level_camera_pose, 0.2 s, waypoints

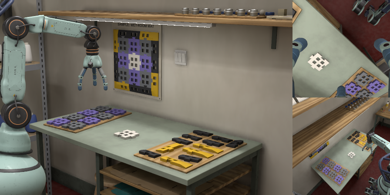R -256 423 2048, 0 100 0, -87 0 49, 122, tips 0 -70 150, 59 34 150, -59 34 150. Base. Camera 749, 0 23 97, 100 0 0
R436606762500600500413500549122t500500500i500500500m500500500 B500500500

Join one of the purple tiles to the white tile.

R436606762500600500413500549075t500534503i478487502m522487502
